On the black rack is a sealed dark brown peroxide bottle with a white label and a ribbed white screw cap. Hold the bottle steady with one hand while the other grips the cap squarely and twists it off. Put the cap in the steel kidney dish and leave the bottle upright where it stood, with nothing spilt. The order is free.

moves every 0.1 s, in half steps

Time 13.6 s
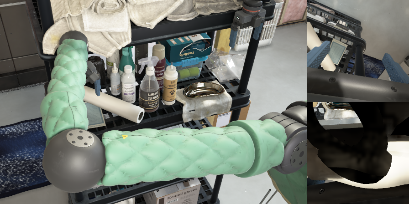C542 R593685542500600500585500552110e705647598 L447707478500600500415500448110e471635354

R504498499 L504496499
L504496496503500500500
R504498499500500500497 L504496493506498503500
R504498496 L505496487511496503500
R504496493 L506492483517496503500
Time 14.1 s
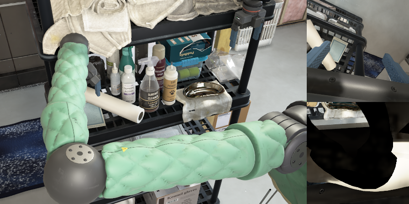C542 R593686542500600500585500552107e704647598 L447707477498600506415502447110e471640349

R505496490 L506494480520494503500
R505496490 L509498480518494502500
R505498490500500500496 L510500485516494499500
R506500492e491506503 L512502489513494499500e499640493
R507500490e490502501 L513508491513494499500e504624502
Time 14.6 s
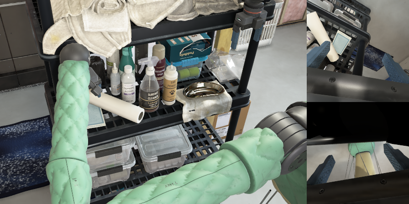C542 R593686539500600500585500552103e704646598 L448707474497597522419511443110e471681341

R507498488500502500500 L514512495514494498500e510594502
R508496485500506500497 L514510498513494496500e510574505
R509496483501508501500 L516512502516492493500e511566506
R508498482501508501500 L515516508517490492500e513560505
R508498482500510500500 L517520515519486488500
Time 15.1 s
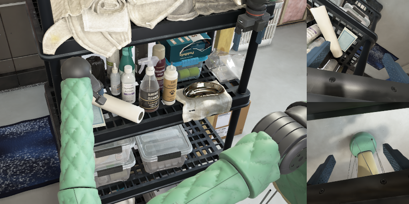C542 R595686535500600501588500547100e703645598 L451711474500594535424522439110e476708341

R506498483500512500496 L516522520520484484500
R506498483499514501500 L518524525523482481500
R506498483499516501500 L516524526522480479500
R509498483500518500500 L517524527519480477500
R508498482500518500497 L516522526516480476500
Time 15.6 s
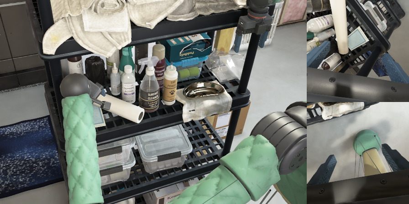C542 R596686531500600500594500535096e702643598 L454718481509584553442547434110e482727343

R508496482500520500500 L515522527515478475500
R508496482500520500500 L512520527514478474500
R508498482500522500500 L512520527514478474500
R508498485500524500496e493488498 L510518529511478473500
R506496486499524501500 L507516531509478475500
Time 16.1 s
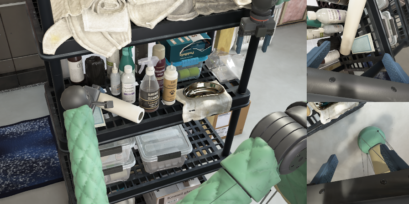C542 R597685526500600500599500512089e701639597 L457725490517573566474568432110e487741348

R506496486499524501500 L506516533509478475500
R509498486500526500500 L505516534508478473500
R507498488500528500497 L503514535508476473500
R506498489500528500500 L502510534506476475500
R505498490500528500500 L499510534505478473500
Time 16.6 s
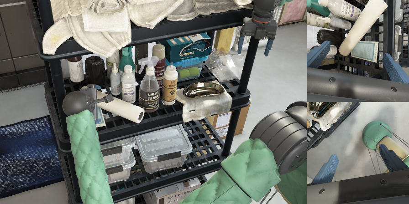C542 R598686523500600500599500486086e700636596 L457730500518564575507575434110e491751354

R505498490500528500500e494488497 L497508535505478473500
R504498493500528500496e496486496 L497508535506476475500
R504496496500528500500 L496506537506474475500
R506496497500528500500 L495504535506476475500
R504496499500530500500 L493504537505476473500
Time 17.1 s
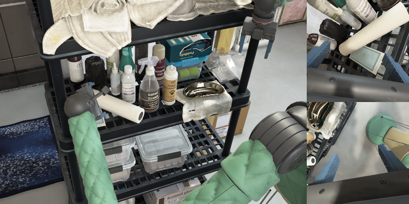C542 R598685522500600500592500460082e700632595 L455733510516555582540572444110e494760363

R504498499500530500497 L493504537505476473497
R503498497500528503500 L490502536505474476500
R503498497500528503500 L492502535505474476494
R504498499500528500500e497490497 L492502535505474476500
R504498499500528500497 L489502535505474476497
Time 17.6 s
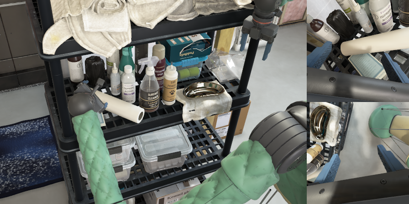C542 R598686522500600500577500436076e701629594 L452735521507548587569561460101e497767372

R503496497500526500500 L489500535506474475500
R504498499500526500500 L487500536508474476497
R503498500500526500500 L487500536506474478500
R503498500500526500496 L487500536506474478497
R504498499500526500500 L486498535506472478500
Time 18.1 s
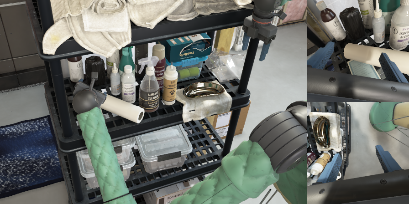C542 R598686522500600500560500420072e702626593 L448736530497543590587546481095e502774384

R504496499500524500500e500492497 L488498534506474478500
R503496497501522501500 L486496535508474479500
R503498497501522501497 L485496533508472479495
R504498499500522500500 L485496533509472478500
R504496499499520501500 L485496536509472478497
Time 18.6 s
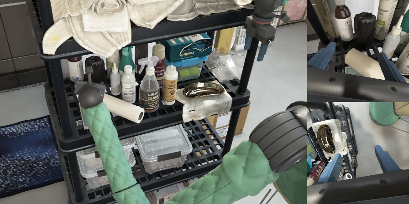C542 R598686522500600500540500408069e702623592 L442736541481538591597524510087e509782399

R503498500499518501500 L485496536511472479500e541528585
R504498499500516500496 L485496533509470480497e559534604
R503496497500514500500 L483496532509470480500e574534620
R503496497500514500500 L483496538510472482496e580526636
R504498499500512500500 L479496547509478486500e577512647
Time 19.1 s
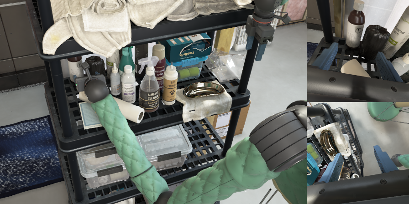C542 R598685522500600500526500403065e703621591 L437736551465534587593504536080e526790427

R504498499500510500497 L477496554505484490495e569494649
R503498497500508500500 L474496560e553478639
R503498497500506500500 L477496554e520474594
L485496539
R502496496501502501500 L491494520
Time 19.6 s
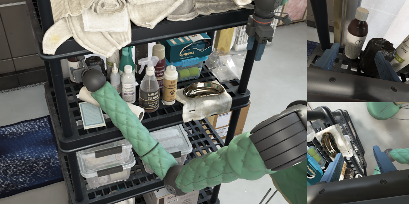C542 R598686522500600500520500402062e702621590 L431736565462535586591500541075e536787454

L497494506
R502498496500500500497 L501496499501498501497
R503498497500500500497
R501498499 L501498499500500500500
hold
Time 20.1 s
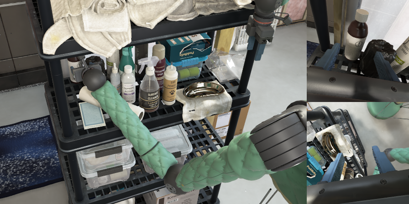C542 R598686522500600500520500402059e703620590 L430736566461534586591500541072e536786455

R501498499
hold
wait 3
R503496497
R504496496 L503494497
hold
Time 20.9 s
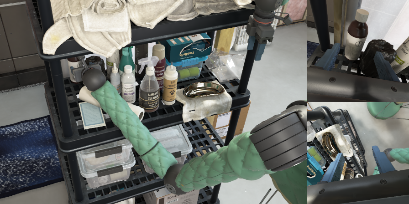C542 R598685522500600500520500402059e703620590 L430736566461534586591500541072e536786455

R503496497 L503494497
hold
hold
L496496504501504499500
L490496510503508500500
L481496518501516501500
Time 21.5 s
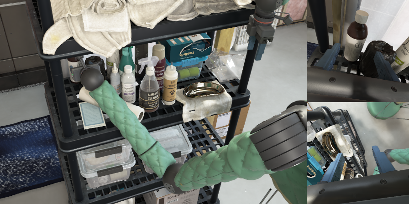C542 R598685522499600500520500402059e703620590 L429735567464534587592500539072e534785455

L472496526501522501500
L466494531503528500500
L469496537504534502500
L473494539504536502500
L480496538503536500500
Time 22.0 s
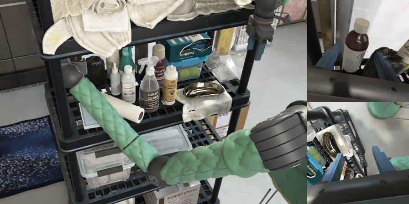C542 R598685522500600500520500402059e703620590 L421736576489531594599500512072e518775457

L489496538503536500500
L495496538503534500500
L500494535503532500500
L503494530503530500500
L508498523503524500500
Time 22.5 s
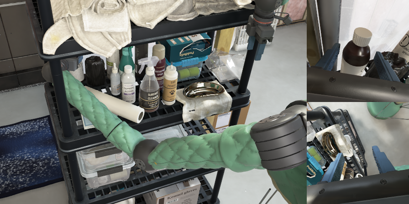C542 R598685522500600500520500402059e703620590 L418736586517529594598500483072e506759464

L508500517501516499500
L507506513500510500500
L505508511
L507514510500502500500
L508514509
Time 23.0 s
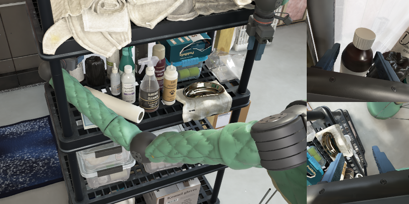C542 R598685522500600500520500402059e703620590 L419738591527528592596500471072e504755468

L507516507
L505518506
R503498497 L505516506
L505512506
L503504503
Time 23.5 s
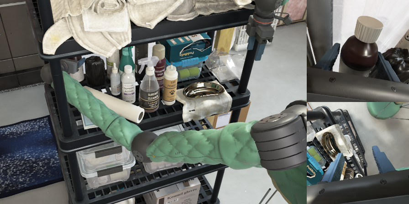C542 R598685522500600500520500402059e703620590 L420744593528527592596500471072e505755469

L503498500
hold
L504496499500500500460
L504496499500500500460
L503494497500500500460
L503494497501500501460
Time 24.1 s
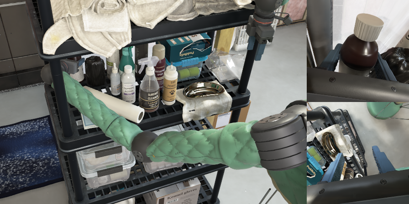C542 R598685522500600500520500402059e703620590 L420745593528527592596500471063e505755469

L503494497501500501490
L503494500499500501490
L503494500500500500490
hold
hold
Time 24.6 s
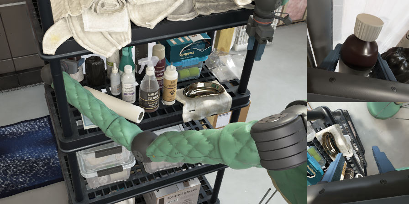C542 R598685522500600500520500402059e703620590 L420745593528527592596500471063e505755469

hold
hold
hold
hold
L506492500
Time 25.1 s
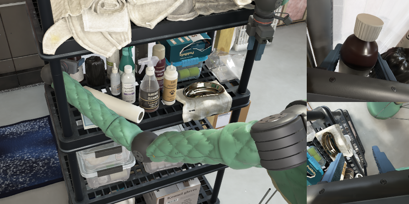C542 R598685522500600500520500402059e703620590 L420745593528527592596500471063e505755469

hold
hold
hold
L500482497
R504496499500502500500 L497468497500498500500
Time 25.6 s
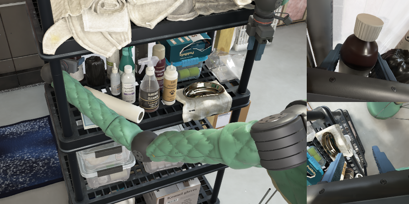C542 R598685522500600500520500402059e703620590 L420742593528527592596500471064e505755469

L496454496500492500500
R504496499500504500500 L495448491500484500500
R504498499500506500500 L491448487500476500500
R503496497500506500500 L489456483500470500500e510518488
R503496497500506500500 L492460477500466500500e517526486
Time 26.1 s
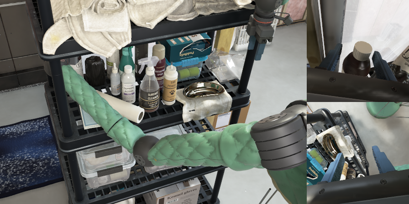C542 R598685521500600500515500401059e703619590 L417730590508528596600500492064e506759466

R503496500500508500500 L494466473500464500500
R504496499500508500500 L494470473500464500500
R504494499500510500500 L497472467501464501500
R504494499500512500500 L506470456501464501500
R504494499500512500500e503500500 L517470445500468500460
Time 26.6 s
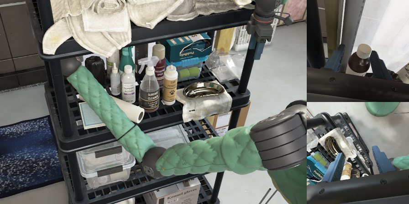C542 R598684522500600500505500400059e703618589 L416723580475528593597500526053e515769462

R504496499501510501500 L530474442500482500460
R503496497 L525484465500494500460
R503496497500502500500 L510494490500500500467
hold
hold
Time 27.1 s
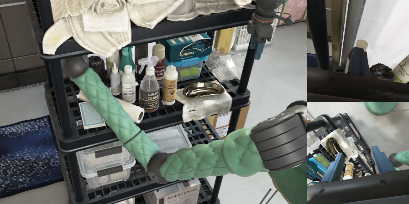C542 R599684522500600500502500400059e704617589 L419721574471528591595500531000e520774459

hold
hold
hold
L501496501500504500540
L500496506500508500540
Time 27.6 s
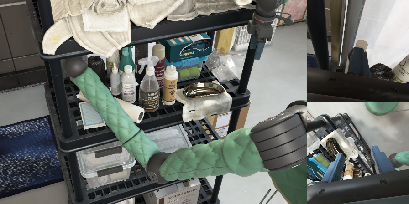C542 R599684521500600500502500400059e704617589 L419721575473528592596500529000e519774459

L498496513500514500540
L497498520500518500540
R503498500 L497498520501522501540
L501502521501524501527
L504504521500524500500
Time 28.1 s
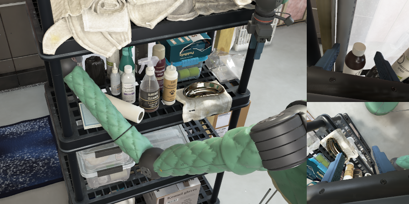C542 R599684522500600500502500400059e704617589 L418722581491527596600500510073e512768460

L505508523500526500500
L503516524500528500500
L503524527500530500500
L505536526500532500500
L506542524500532500500
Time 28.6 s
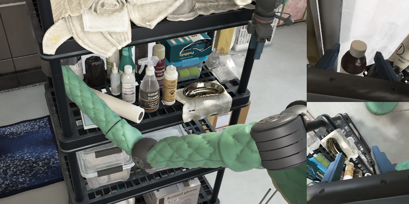C542 R599684522500600500502500400059e704617589 L418730588518527594598500481073e505759464

L508544520500524500500
L508540514500514500500
L508532509499508501500
L507522507
L505520506
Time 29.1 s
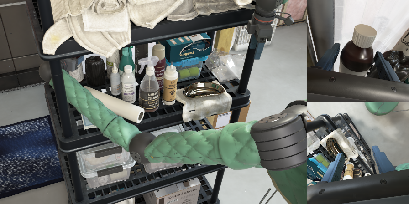C542 R599684522500600500502500400059e704617589 L419740591528528592596500471073e503755467

L504518504
L504516504
L505516506
L505514506
L506512503
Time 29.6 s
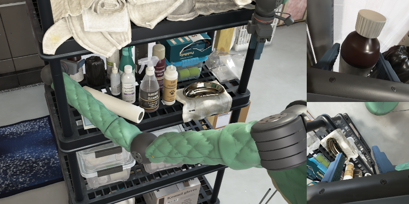C542 R599684522500600500502500400059e704617589 L420746593528528592596500471073e504755467

L506504500
hold
hold
L503494500500500500460
L503496500500500500460
L504496499500500500460
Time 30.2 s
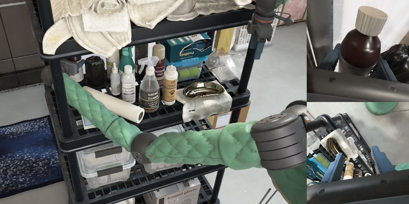C542 R599684522500600500502500400059e704617589 L420747593528528592596500471063e504756467

L503496497500500500490
L503496497500500500490
L503496497500500500490
hold
hold
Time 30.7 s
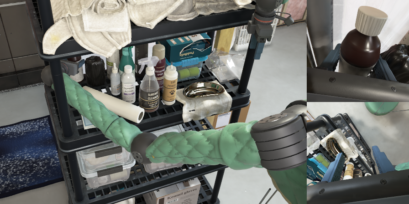C542 R599684522500600500502500400059e704617589 L420747593528528592596500471063e504756467

hold
hold
R503498497500500500496 L501486499
R503498497500502500500 L499472499500498500500
L496454496501492501500
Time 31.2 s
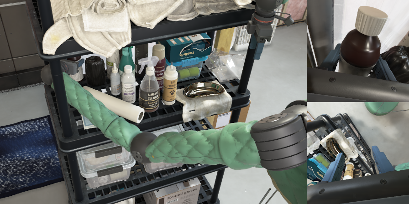C542 R598684522500600500501500400055e704617589 L419745593527528592596500472063e504755468

R504496499500502500500 L495444491501486501500
R506494497500504500500 L493444487500476500500
L492450483500470500500
R504496499500504503500 L491458478501466499500
R503496500500506503500 L491464476503464500500
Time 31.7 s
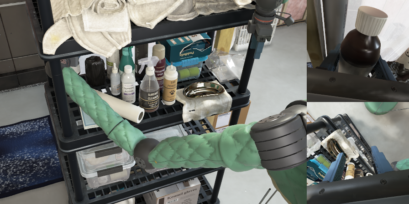C542 R599684521500600500498500400055e704616588 L416733590505528596600500495063e508762464

R504496499500508500500 L494468473501464501500
R504496499500508500500 L497468465500464500500
R504496499500508500500 L507466446501468499500e526532481
R504496499500508500500 L525460430503476500500e526538473
R503494497500510500500 L546464421501488501500
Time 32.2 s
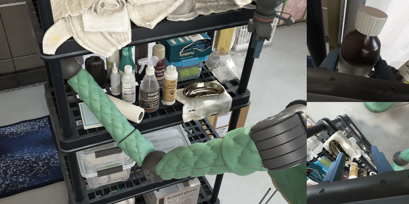C542 R599683522500600500490500400055e705615588 L417725577476528593597500525063e516773458

R503494497500510500500 L568472423
R504494499500512500500 L579480426500504500500
R504494502500512500500 L584488432500510500500
R503494500500512500500 L593492438500522500500e516532447
R503494500500512500500 L595492441500532500500
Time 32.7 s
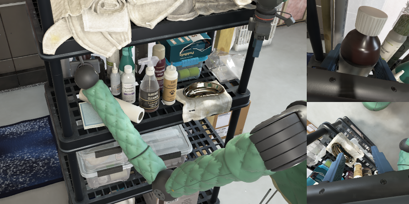C542 R599682522500600500479500402055e705614587 L438720558481528594598500520063e525785445

R501494499501512501500 L597492437500538500500
R503494497501512501500 L598492435501540501500
R504494499500512500500 L600494434501540501500
R504494499500512500500 L598492435501538501500
R506496500500512500500 L598492435500536500500
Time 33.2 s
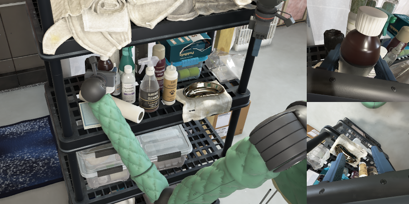C542 R599681522500600500468500405055e706613586 L464719540513527595599500486063e527791429

R506496500500512500500 L600492434500536500500
R504494499500510500500e500498500 L601492438501536501500
R504494499500512500500e500496497 L604492441501536501500
R504494499500512500500 L605490445501534501500
R504494499500512500500 L608488451500534500500
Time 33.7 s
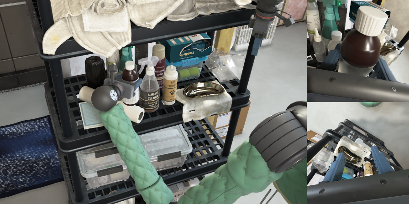C542 R599680522500600500459500409055e707610585 L488718525539527588592500460063e531795418

R503494500500512500500 L612488458500534500500
R503496500500510503500 L610486465501532501500e520508498
R504496499500512503500 L614486473501532501500e516506499
R504494499500512500500 L617484481501530501500e487496471
R504494499500512500500 L615484488500530500500e482494475
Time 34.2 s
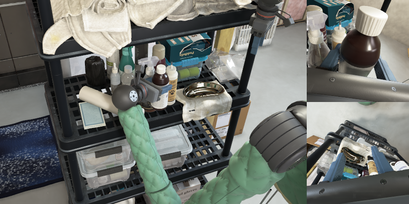C542 R600680522500600500448500415055e707609584 L521715515564528572575500434063e534797412

R503494497500512500500 L611484492500528500500e498498507
R503496497500510500500 L612482499500528500500e510502531
R503496500500510500500 L613482506500528500500e513502543
R504496502500510500500 L611482511500526500500e514502550
R504496499500510500500 L614480511503526500500e517502556
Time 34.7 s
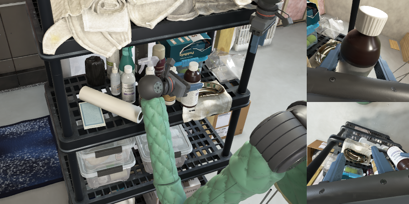C542 R600679522500600500439500421055e708607583 L551712516579528554557499418063e537797418

R504496496500508500500 L613480512503526500500e519500559
R503496497500508500500 L610480512500524500500e521498560
R503496497500506500500 L609480511500522500500e525498562
R502496496500506500500 L609480511500522500500e529498563
R502496496500506500500 L606482511500522500500e531496562
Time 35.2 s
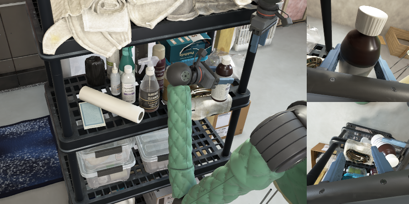C542 R600679522500600500434500425055e708606583 L581707520589528537538500408063e544797433

R500496497500504500500 L603482510500520500500e532496560
R500496497501504501500 L590484509501516501500e529496555
L575486507503514500500e527496546
R499496496500502500500 L549490503501510499500e519496532
L530492500500506500500e512496522
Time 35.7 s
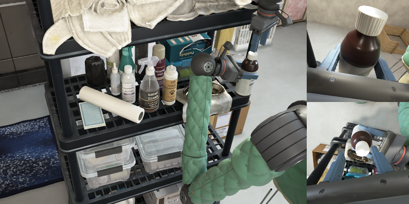C542 R600678522500600500431500427055e709605582 L603704523593528524525500403063e552797445

L513494499
R499498496
hold
hold
hold
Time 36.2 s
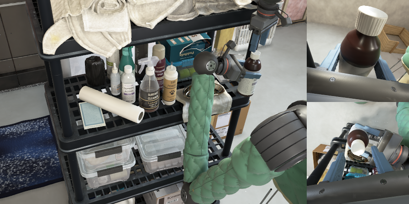C542 R600678522500600500431500428055e709605582 L605704523593528523524500403063e552796446

hold
L499496496
R497498494 L495498494
L495500494
hold
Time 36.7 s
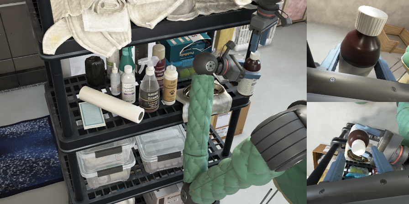C542 R600678522500600500431500428055e708605582 L604704523593528523524500403063e552796446

R499496496
R499496496
R499498496500500500495
R499508496
R497518494
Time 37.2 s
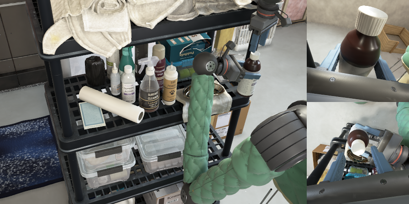C542 R600679522500600500431500428050e708606582 L604705523593528523524500403063e552796446

R497530494
R496540496
R499536496
R499524496
R500510494
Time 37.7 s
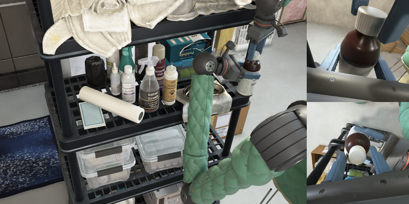C542 R599688522500600500431500428050e705609585 L604705523593528523524500403063e552796446

R500502494
hold
R500498497500500500460
R499498499500500500460e500502500
R497498497500500500460e497500500
